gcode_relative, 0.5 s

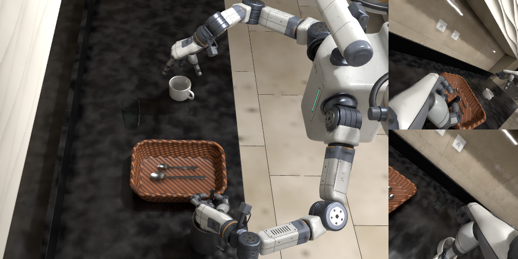R 512 -142 211, 0 0 -100, 100 0 0, 71, tips 15 -12 123, 15 105 124, 6 44 78, -10 40 69, -21 39 65. L 431 328 176, -11 -93 -35, -99 11 2, 12, tips 17 -28 107, 17 -66 108, 6 -44 74, -10 -41 66, -21 -39 59. Camera 578 1192 1457, -6 -65 -75, -100 3 6

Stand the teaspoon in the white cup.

T1 G91 G1 X-2.2 Y8.4 Z-0.1 A0.0 B0.0 C0.0 S43.0
T1 M100 (thumb) 0.3 17.8 -1.9
T1 M100 (index) -0.7 -24.9 -13.2
T1 M100 (middle) 0.4 0.9 -2.8
T1 M100 (ring) 0.0 0.5 -3.7
T1 M100 (little) 0.2 -0.4 -4.4
T2 G91 G1 X1.4 Y21.1 Z37.4 A0.0 B0.0 C2.5 S12.4
